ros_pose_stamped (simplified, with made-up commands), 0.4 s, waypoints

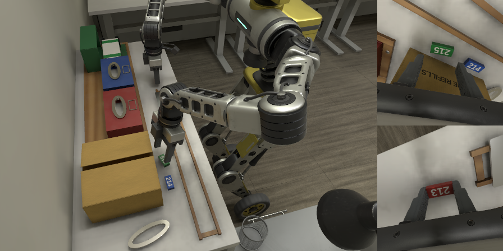R 380 -171 22, 0 0 -100, 12 99 0, 43. L 443 240 54, 24 7 -97, -26 97 0, 57. Base. Camera 505 737 711, -19 -65 -74, -96 28 0
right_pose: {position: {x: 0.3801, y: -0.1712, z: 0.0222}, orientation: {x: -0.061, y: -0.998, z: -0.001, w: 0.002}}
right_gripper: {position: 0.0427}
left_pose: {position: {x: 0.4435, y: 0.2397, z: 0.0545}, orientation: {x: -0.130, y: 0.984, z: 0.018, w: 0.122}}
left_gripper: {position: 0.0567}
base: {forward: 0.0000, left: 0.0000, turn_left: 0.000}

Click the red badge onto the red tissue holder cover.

right_pose: {position: {x: 0.3946, y: -0.1183, z: 0.0614}, orientation: {x: -0.052, y: -0.999, z: 0.003, w: 0.002}}
right_gripper: {position: 0.0327}
left_pose: {position: {x: 0.4418, y: 0.2400, z: 0.0218}, orientation: {x: -0.127, y: 0.984, z: 0.012, w: 0.123}}
base: {forward: 0.0001, left: 0.0001, turn_left: 0.000}
